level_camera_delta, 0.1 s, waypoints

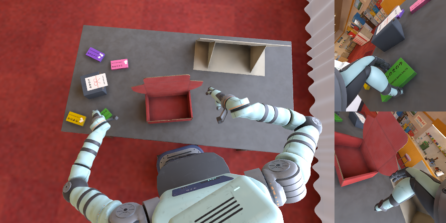R 200 903 245, 0 100 0, -50 0 87, 75, tips 13 -4 105, 18 83 105, 3 83 105. L -386 1093 202, 0 100 0, 69 0 -72, 53, tips 13 -5 105, 17 -71 105, 4 -71 105. Base. Camera 1886, -2 98 21, 100 2 0

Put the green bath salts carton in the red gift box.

R500501500501500500500t500500500i500500500m500500500 L500500500501502501484t500488500i500506500m500502500 B501500500
